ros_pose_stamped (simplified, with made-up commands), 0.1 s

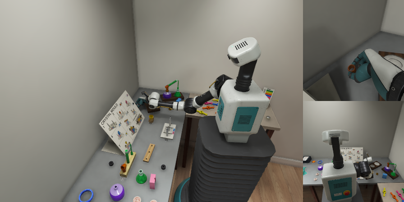R 643 -485 47, 64 26 -72, 37 -93 -1, 12, tips 15 27 124, 15 65 125, 6 43 71, -10 40 63, -21 39 56. Base. Camera 361 771 974, 9 -82 -56, -100 -9 -3
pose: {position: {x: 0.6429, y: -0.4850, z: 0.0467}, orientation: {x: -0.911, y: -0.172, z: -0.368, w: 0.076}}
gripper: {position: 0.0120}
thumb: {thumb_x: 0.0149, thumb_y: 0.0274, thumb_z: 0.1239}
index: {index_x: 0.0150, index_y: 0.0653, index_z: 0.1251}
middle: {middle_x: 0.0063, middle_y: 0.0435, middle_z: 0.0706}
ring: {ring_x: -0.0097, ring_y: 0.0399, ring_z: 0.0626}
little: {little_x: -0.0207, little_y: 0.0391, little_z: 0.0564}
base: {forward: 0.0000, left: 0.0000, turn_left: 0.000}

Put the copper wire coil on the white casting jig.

pose: {position: {x: 0.6098, y: -0.4783, z: 0.0761}, orientation: {x: -0.923, y: -0.137, z: -0.354, w: 0.064}}
gripper: {position: 0.0000}
thumb: {thumb_x: 0.0154, thumb_y: 0.0377, thumb_z: 0.1214}
index: {index_x: 0.0164, index_y: 0.0551, index_z: 0.1225}
middle: {middle_x: 0.0063, middle_y: 0.0435, middle_z: 0.0676}
ring: {ring_x: -0.0097, ring_y: 0.0399, ring_z: 0.0596}
little: {little_x: -0.0203, little_y: 0.0391, little_z: 0.0542}
base: {forward: 0.0000, left: 0.0001, turn_left: 0.000}
